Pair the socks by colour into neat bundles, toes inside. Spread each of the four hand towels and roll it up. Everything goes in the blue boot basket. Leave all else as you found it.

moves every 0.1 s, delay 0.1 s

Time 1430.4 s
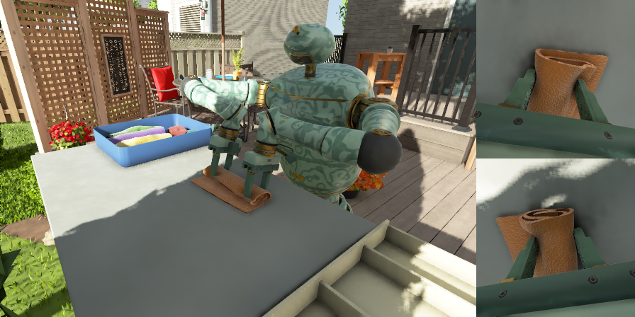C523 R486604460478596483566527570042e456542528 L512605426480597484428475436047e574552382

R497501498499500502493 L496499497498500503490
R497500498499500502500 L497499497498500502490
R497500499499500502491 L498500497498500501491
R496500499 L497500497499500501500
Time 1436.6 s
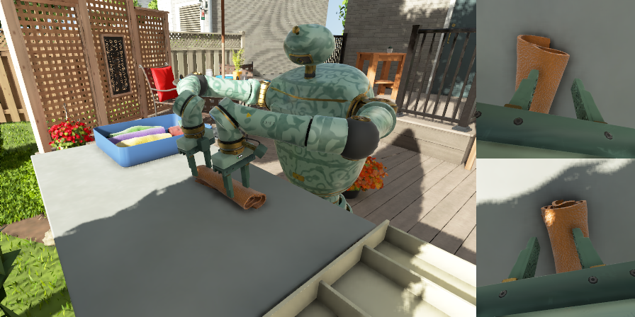C523 R474595450507599507568490572048e461536517 L501595416508600506426510434049e565546386

R508493506490500511500 L508493507491500512500
R509493506491500511504 L508493506491500511504
R509492506491500511500 L509494506491500511500
R508493506491500511500 L508494506491500511500
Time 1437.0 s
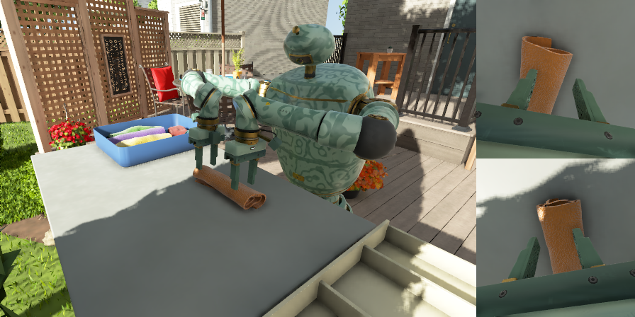C523 R478592452490599492568513572052e459534524 L505592419489599492426486434053e572544383

R505496504495500507500 L505495504495500507500
hold
hold
hold
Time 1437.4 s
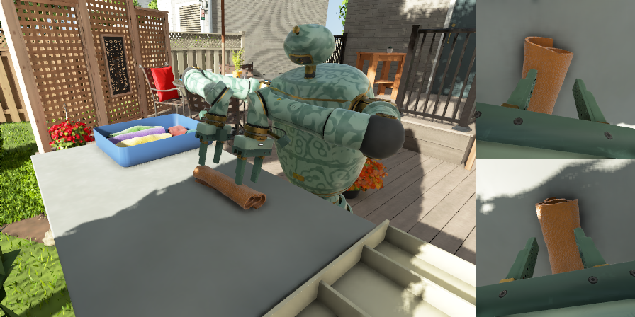C523 R479591453483598488567520571052e458533526 L506591420483598487427479435053e573544382

hold
hold
hold
R507499493501501497511 L511495490500500498504
R513498487503503494523 L523491479501500496508
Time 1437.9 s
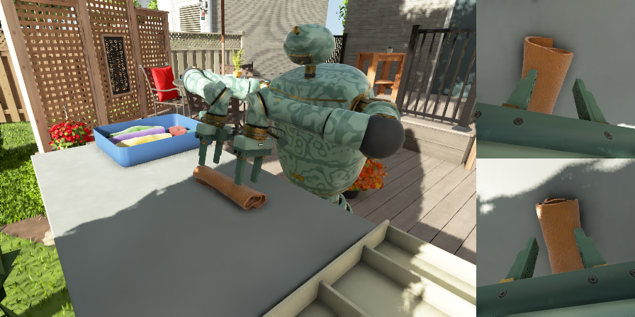C523 R479591453484598488568520571052e459533524 L506591419484598488427480435054e575543381

R516498483504503494500 L527489475503500496500
R516499483504503494510 L526489476503500496505
R516501483504503494500 L527487478503500496500
R516503483504503495510 L528486479503500496505
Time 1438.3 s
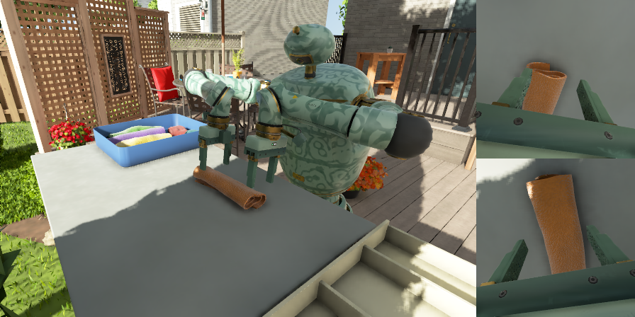C523 R486591445493600495572508569086e463534514 L517586408489599491426486434066e589541377

R517504482503503496500 L529486480502500496500
R516505482502503496500 L528485481502500496503
R510511490 L523486486503500496500
R503517497 L518488491502500497503
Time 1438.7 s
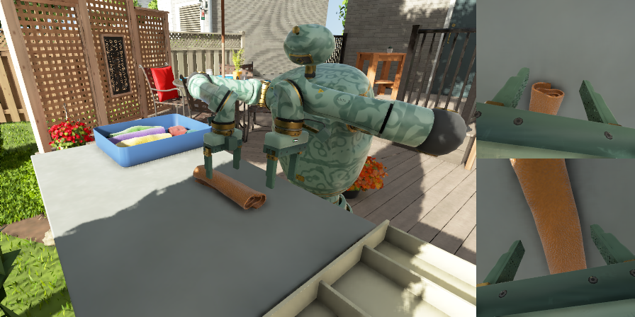C523 R492593437500600500575500566096e467537505 L529580399495600495426493433074e601538376

R500520501500500500500 L515489494501500497500
R501520501 L516489494502500497504
R501519500 L516488494502500497500
R500518500500500500485 L515489494502500498500
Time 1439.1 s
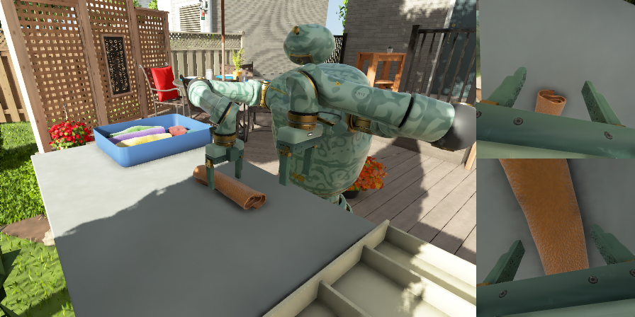C523 R493602437500600500576500566096e467543504 L536575396499600498425498434081e607535376

R500511501 L509493496
R500504501500500500485 L505496499500500499500
hold
R500499501499500500490 L502498500
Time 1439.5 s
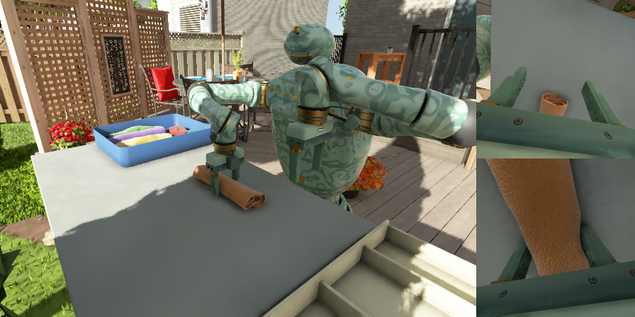C523 R493606437500600500576500566065e466544504 L540572395500600500425500434081e609535376

R500499500499500500490 L502498500
R501499500500500500490 L502498500
R501499500500500500490 L502498500
R500499501500500500490 L503498500
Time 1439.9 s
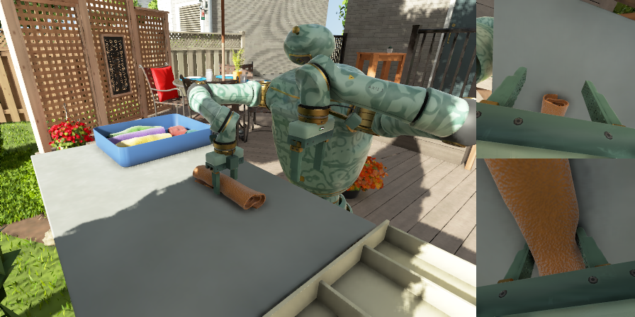C523 R493606437500600500575500566046e466544504 L541572394501600499425500434081e610534376

R500500501500500500490 L502499501
R500500501500500500490
R500500500500500500490
hold
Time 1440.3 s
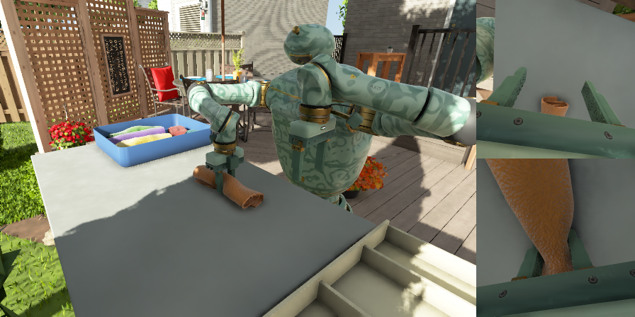C523 R493606437500600500575500566028e466544505 L541571394501600499425500434081e610534376

hold
R501500501500500501490
R501500501500500501490
R500500500500500500500
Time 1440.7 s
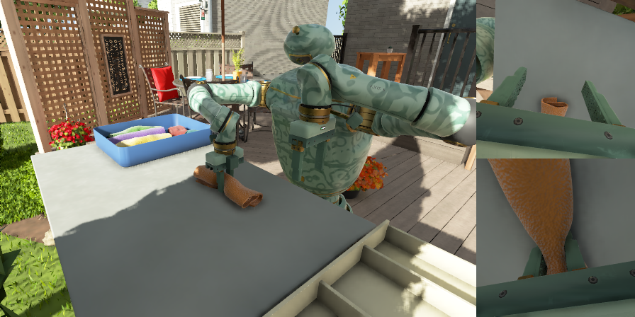C523 R493606437500600500576500566022e466544504 L541571394501600499425500434081e610534376

R500500500
hold
R500500501500500500507
hold
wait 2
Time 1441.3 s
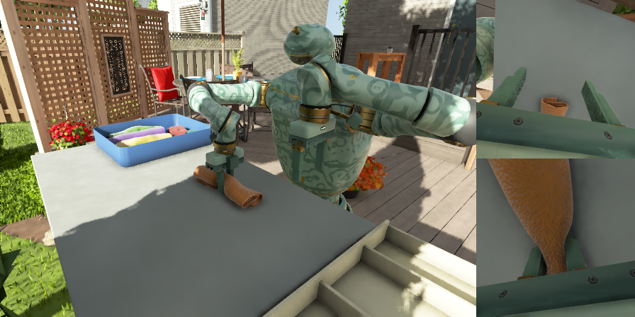C523 R493606437500600500576500565023e466544505 L541571394501600499425500434081e610534376

R500484501
R499469501
R500462501500499500500
R499463502500498500500
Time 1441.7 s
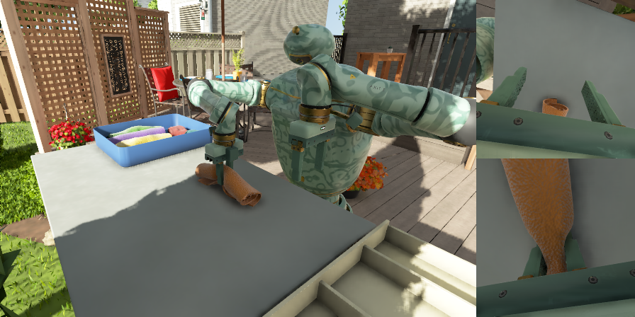C523 R492595438500600500575500566022e467538505 L541571394501600499425500434081e610534376

R495467510500494500500
R491471517500490500500
R489473521500488500500
R489473521501488500500
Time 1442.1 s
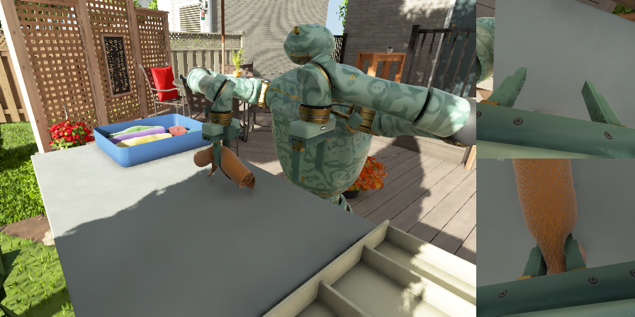C523 R489582444500600499566501575022e465529513 L541571394501600499425500434081e610534376

R489473521501487500500
R488474522501487500500
R483481524500489500500
R478488527500490500500
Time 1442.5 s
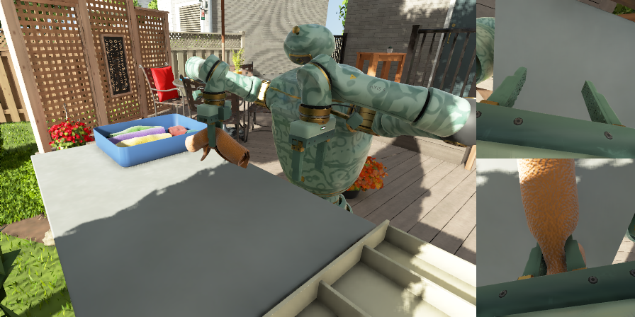C523 R482572453500600499551501586022e463523523 L541571394501600499425500434081e610534376

R476491528501490500500
R476491528501489500500
R476491528501489500500
R476491528500490500500
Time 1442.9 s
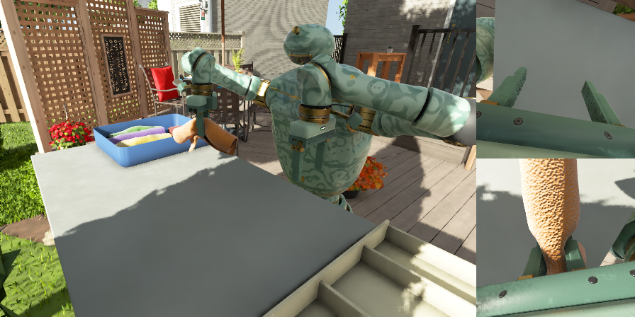C523 R472568466500600500537500593022e460521537 L541571394501600499425500434081e610534376

R476491528500490500500
R476491527501490500500
R477494524502489500500
R477497521502488501500
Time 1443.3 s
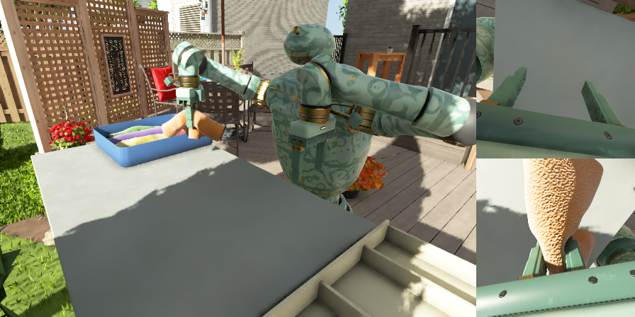C523 R461565477501600500522500598022e460520549 L541571394501600499425500434081e610534376

R476499519502487501500
R476499518502487500500
R477499519502487500500
R477498519502487501500
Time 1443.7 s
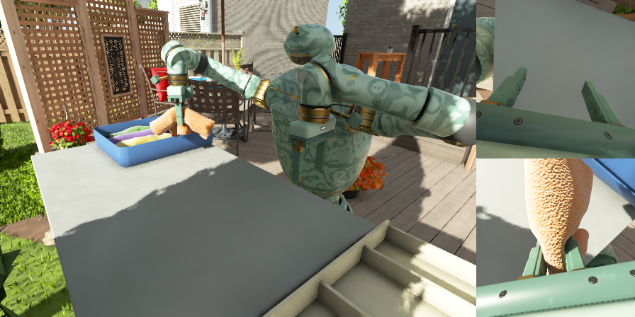C523 R450565485500600503502497600022e460520555 L541571394501600499425500434081e610534376

R476498519502487501500
R476499519502487500500
R477499519502488500500
R477499518502487501500
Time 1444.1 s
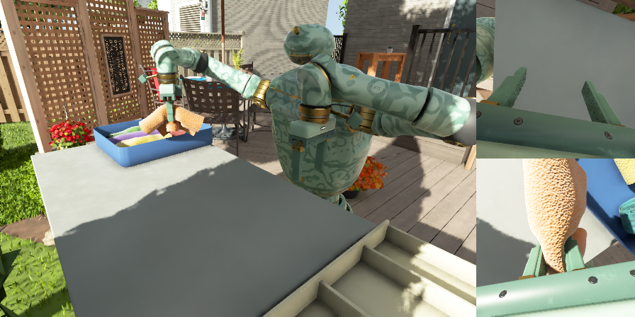C523 R440565493499600505483495598022e461519559 L541571394501600499425500434081e610534376

R478501515502487501500
R480504513502487501500
R480506512502486501500
R480506511501486501500
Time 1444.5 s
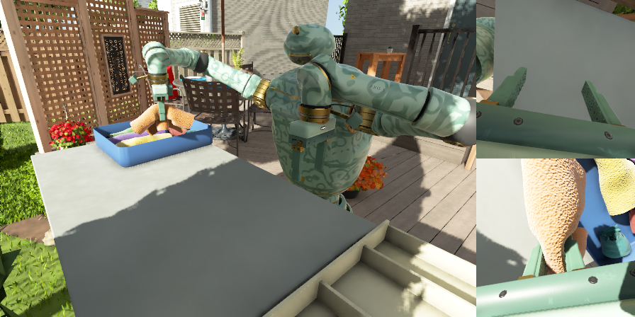C523 R430566499497600508463492593021e461520561 L541571394501600499425500434081e610534376

R481506511501486501500
R481505511501486501500
R480505512501487501500
R482505511501488500500
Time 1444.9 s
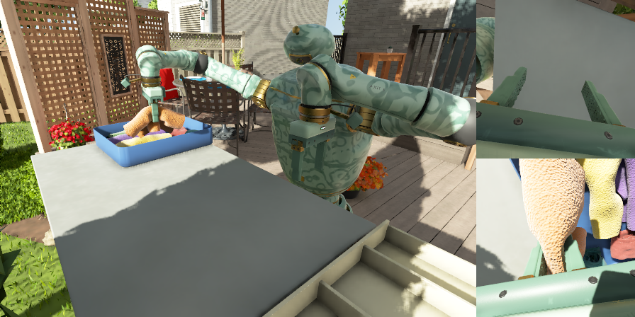C523 R421569504495600508445490583021e461521562 L541571394501600499425500434081e610534376

R490502506501492500500
R497500502
hold
hold
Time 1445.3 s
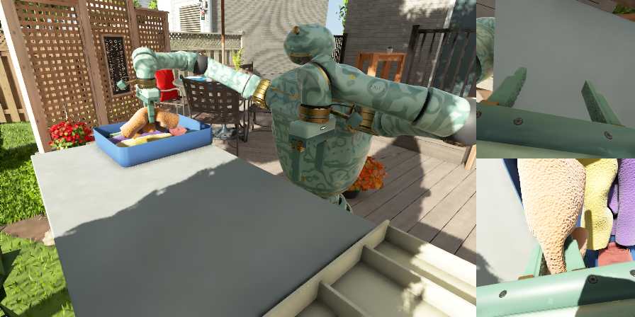C523 R418570506494599509439490579021e460521562 L541571394501600499425500434081e610534376

hold
hold
hold
R501498500
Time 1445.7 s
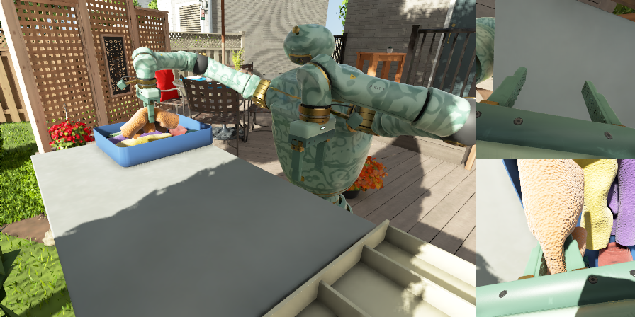C523 R418570506494599509439490579021e460521562 L541571394501600499425500434081e610534376

hold
hold
R501499501
hold
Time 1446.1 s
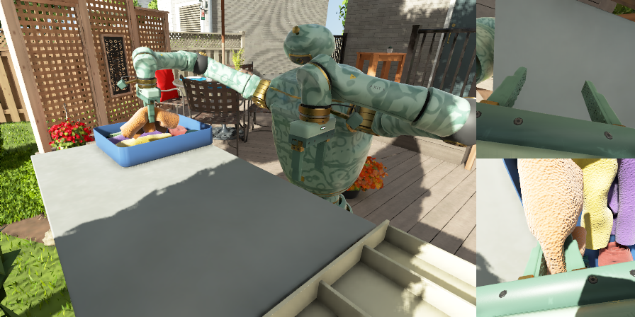C523 R418570506494599508439490579021e460521562 L541571394501600499425500434081e610534376

hold
hold
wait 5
R501508500500499501500
R502517500500498501500
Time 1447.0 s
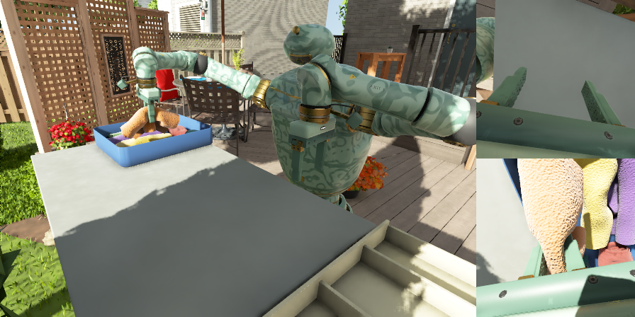C523 R418570506494599508439490579021e460522562 L541571394501600499425500434081e610534376

R502520501
R502519500499499500500
R501518500
R501518501
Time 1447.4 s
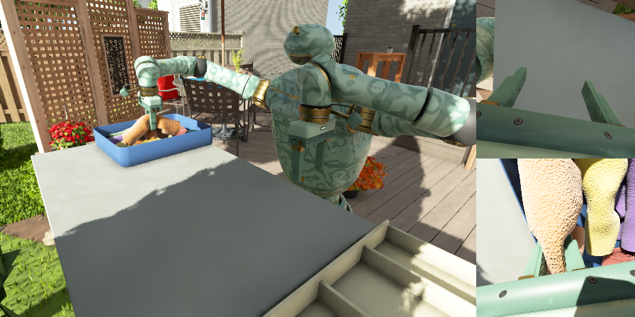C523 R419579506493599508438490578021e459526564 L541571394501600499425500434081e610534376

R501518501
R500517501
R499516502
R497514504
